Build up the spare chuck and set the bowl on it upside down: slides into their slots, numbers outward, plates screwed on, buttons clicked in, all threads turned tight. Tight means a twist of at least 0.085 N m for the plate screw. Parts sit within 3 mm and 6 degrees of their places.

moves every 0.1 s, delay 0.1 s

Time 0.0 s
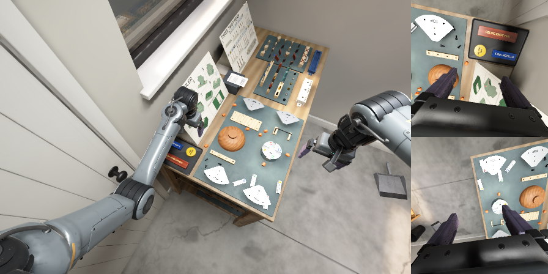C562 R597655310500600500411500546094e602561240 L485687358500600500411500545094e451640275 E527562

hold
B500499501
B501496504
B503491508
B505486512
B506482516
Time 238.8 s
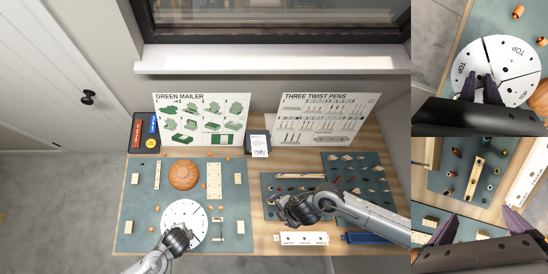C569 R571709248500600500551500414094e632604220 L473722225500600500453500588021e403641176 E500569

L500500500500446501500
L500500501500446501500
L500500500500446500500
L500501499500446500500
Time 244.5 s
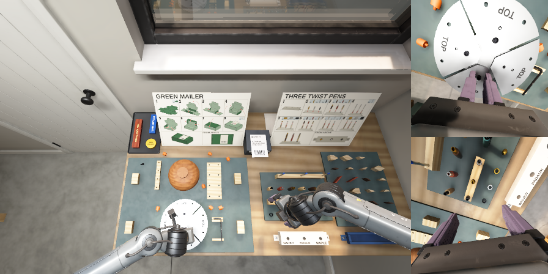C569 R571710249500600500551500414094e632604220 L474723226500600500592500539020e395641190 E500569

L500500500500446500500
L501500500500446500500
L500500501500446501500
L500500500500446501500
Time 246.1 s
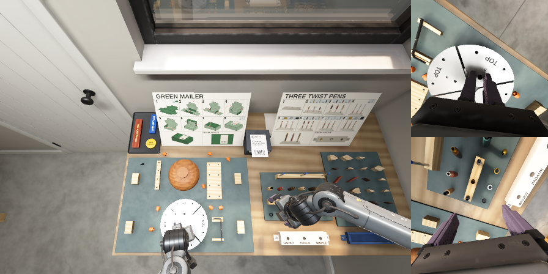C569 R571710249500600500551500414094e632605220 L473722226500600500417500444020e430640161 E500569

L500501499500453500500
L499500500500466501500
L500500500500484501500
hold
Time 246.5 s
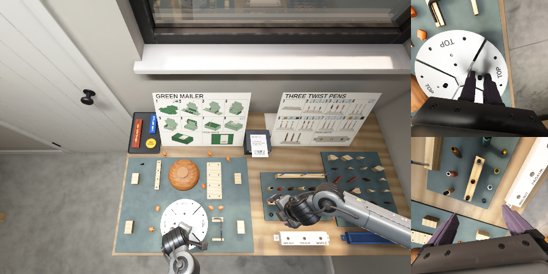C569 R571709249500600500551500414094e632604220 L473722225500600499464499407020e443637156 E500569

hold
hold
L500500501501501500480
hold
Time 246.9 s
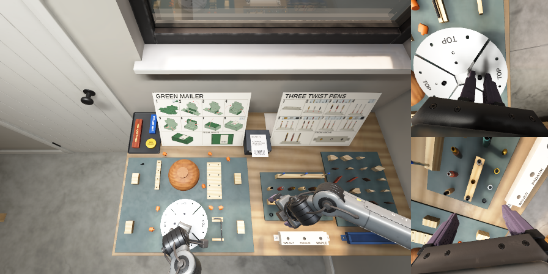C569 R571709249500600500551500414094e632604220 L473723225500600500464499407020e443637156 E500569

L500500500500500500500
hold
hold
hold
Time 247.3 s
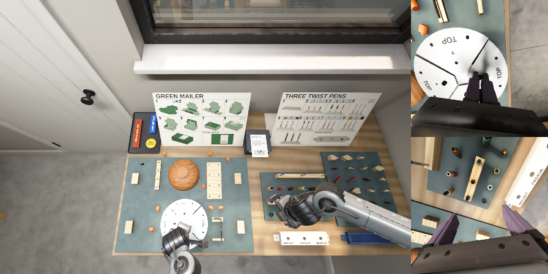C569 R571709248500600500551500414094e632604220 L473723225500600500464500407009e443637156 E500569

L500500500500513500500
L500500500500535500500
L500500500500549500500
L500500500500554500500e452510523
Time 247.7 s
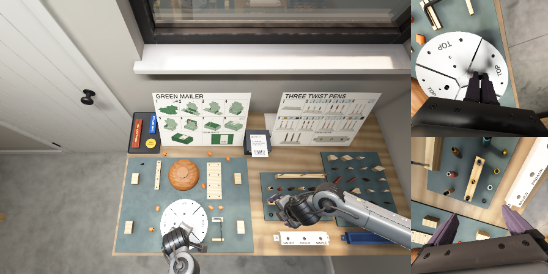C569 R571709248500600500551500414094e632604220 L473723225500600500435500424009e432640160 E500569

L500500500500555500500
L500500500500555500500
L500500500499554500500
L500500500499554500500
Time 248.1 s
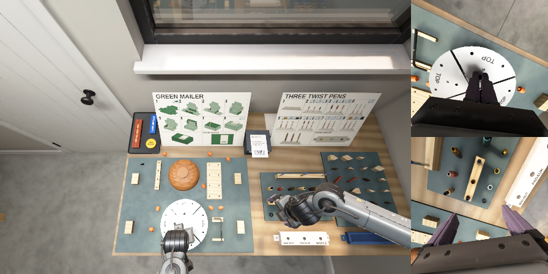C569 R571709248500600500551500414094e632604220 L473723225500600500400500498009e413642170 E500569

L500500500500554500500
L500500500500554500500
L500500501500554500500
L500500501500554500500
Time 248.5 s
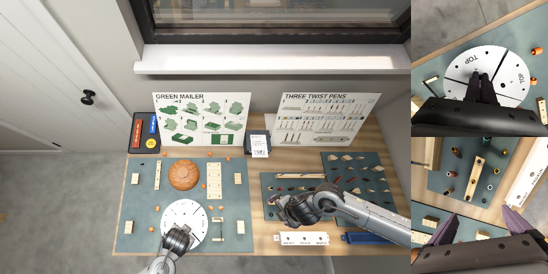C569 R571709248500600500551500414094e632604220 L473723225500600500431500572009e403641177 E500569

L500500501500555500500
L500500501500555500500
L500500501500554500500
L500500501500554500500
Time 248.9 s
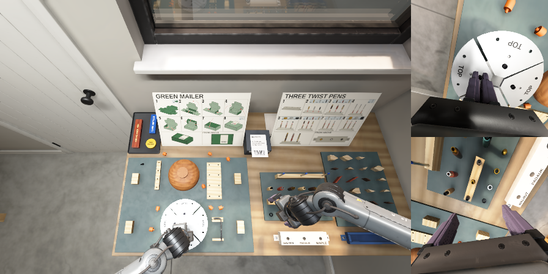C569 R571709248500600500551500414094e632604220 L473723225500600500508500600009e398641183 E500569

L500500501500554500500
L500500501500554500500
L500500501500554500500
L500500501500555500500e498502516
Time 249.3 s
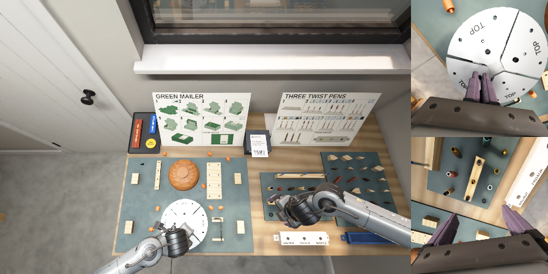C569 R571709248500600500551500414094e632604220 L473723225500600500579500562009e395641190 E500569

L500500501500555500500
L500500501500554500500
L500500501500552500500
L501500501500547500500
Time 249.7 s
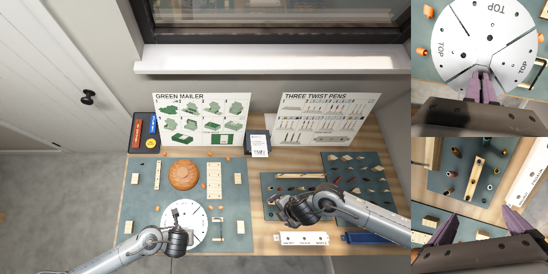C569 R571709248500600500551500414094e632604220 L473723225500600500599500483009e395642200 E500569

L501500501500534500512
L501500501500516500500
hold
hold
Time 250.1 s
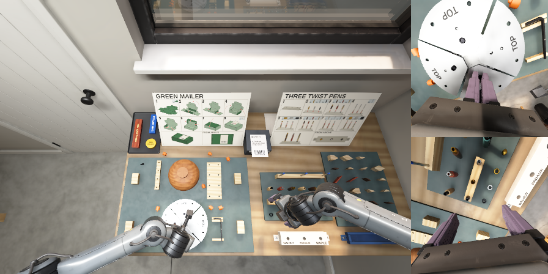C569 R571709249500600500551500414094e632604220 L473723225500600500583500445012e395642206 E500569

hold
hold
L501500500500487499500
L501499500500465499500
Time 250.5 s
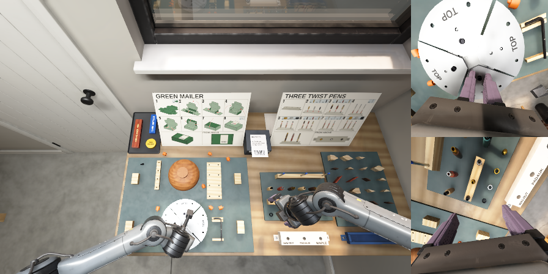C569 R571709249500600500551500414094e632604220 L473723226500600500585500447021e395642205 E500569

L500499499500450500500
L500500499500446500500
L500500501500445500500
L500499501500445500500
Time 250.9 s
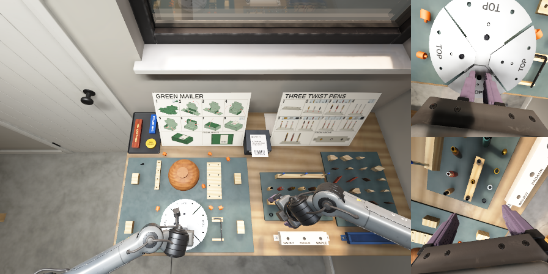C569 R571709249500600500551500414094e632604220 L473723226500600500598500518021e395642193 E500569

L500499500500446500500
L500500500500446500500
L500500500500446500500
L500500500501446500500
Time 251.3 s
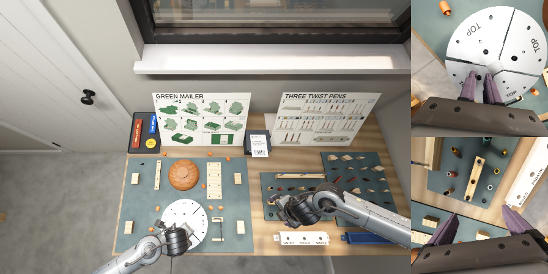C569 R571709249500600500551500414094e632604220 L473723225500600500552500585021e397641184 E500569

L500500500501446501500e507500488
L500500501500446501500
L501500499500446500500
L499500501500446500500
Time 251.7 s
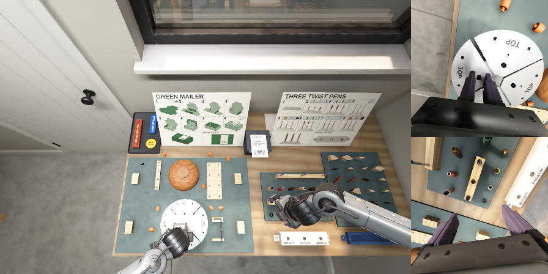C569 R571709248500600500551500414094e632604220 L474723225500600500472500596021e402641178 E500569

L499500501500445500500
L500500500500445500500
L500500500500446501500
L500500500500446501500
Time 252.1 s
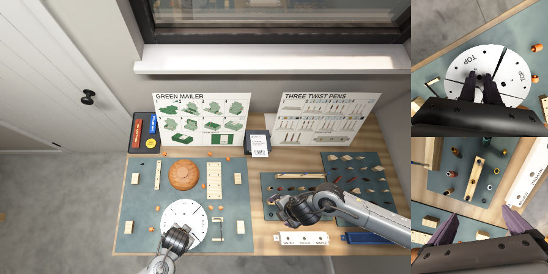C569 R571709248500600500551500414094e632604220 L473722225500600500410501543021e410642171 E500569

L500501501500446500500
L500501500500446500500
L500500499500446501500e534497483
L500500500500446501500
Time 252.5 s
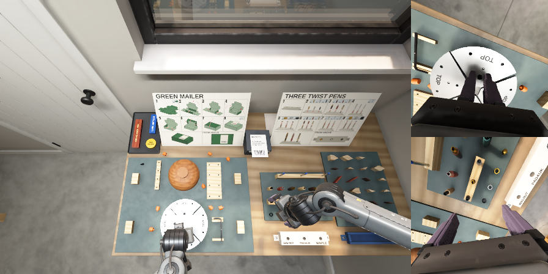C569 R571709248500600500551500414094e632604220 L474723225501600500407500462021e425641163 E500569

L500501500500449501500
L500501500500453500500
L499500500500466500500
L499500500500484501500
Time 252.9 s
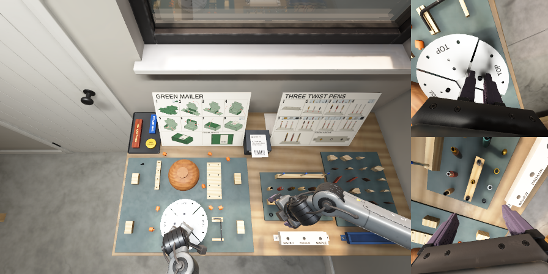C569 R571710249500600500551500414094e632605220 L473723225501600499457500410021e443637156 E500569

L500500501
hold
hold
L500500500500501500480
